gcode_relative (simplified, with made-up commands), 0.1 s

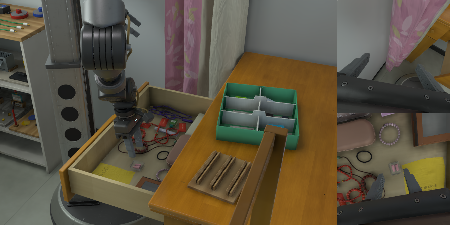R 117 -329 713, 16 -7 -98, -41 -91 0, 46. L 130 363 839, 77 -4 -64, -6 -100 -2, 110. Base. Camera 149 -1378 1526, 6 84 -54, 100 -7 0

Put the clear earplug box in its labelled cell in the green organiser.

T1 G91 G1 X0.5 Y-0.3 Z-6.9 A-1.3 B-2.5 C0.0 S46.1
